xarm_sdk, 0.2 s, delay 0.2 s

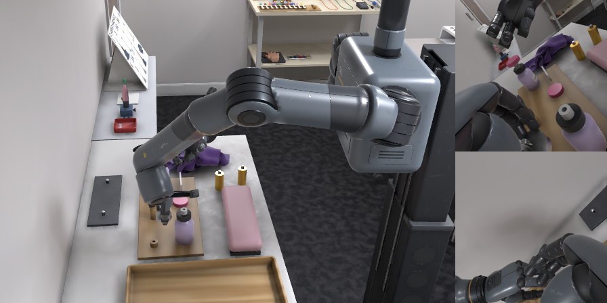R 508 -77 257, 1 100 -1, 89 -1 -46, 53, tips 17 12 123, 27 82 124, 6 81 125, -13 41 67. L 570 31 134, -1 -13 -99, -17 98 -13, 34, tips 17 -22 123, 26 -73 125, 6 -73 125, -14 -42 57. Base. Camera 439 1154 1002, -2 -86 -51, -100 1 2
right.set_servo_cartesian([507.8, -77.2, 257.4, -91.3, -62.5, 0.7])
right.set_gripper_position(465)
right.move_thumb(16.5, 12.4, 123.5)
right.move_index(26.7, 81.6, 124.4)
right.move_middle(5.6, 81.3, 124.5)
right.move_ring(-13.1, 40.6, 66.6)
left.set_servo_cartesian([570.2, 30.9, 133.7, -172.7, -2.0, -170.5])
left.set_gripper_position(303)
left.move_thumb(16.6, -22.4, 123.4)
left.move_index(25.9, -73.0, 124.5)
left.move_middle(5.6, -73.3, 124.6)
left.move_ring(-13.5, -42.3, 56.6)
base.move(0.0, 0.0, 0.0)

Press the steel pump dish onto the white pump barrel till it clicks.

right.set_servo_cartesian([507.7, -77.1, 257.3, -91.4, -62.4, 0.7])
right.set_gripper_position(468)
right.move_thumb(16.6, 12.2, 123.5)
right.move_index(26.4, 81.8, 124.4)
right.move_middle(5.6, 81.4, 124.5)
right.move_ring(-13.2, 40.6, 66.7)
left.set_servo_cartesian([558.1, 26.1, 189.1, -156.2, -7.0, -170.5])
left.set_gripper_position(172)
left.move_thumb(18.2, -38.5, 120.2)
left.move_index(25.0, -66.3, 123.4)
left.move_middle(5.6, -63.4, 121.8)
left.move_ring(-13.4, -42.4, 56.4)
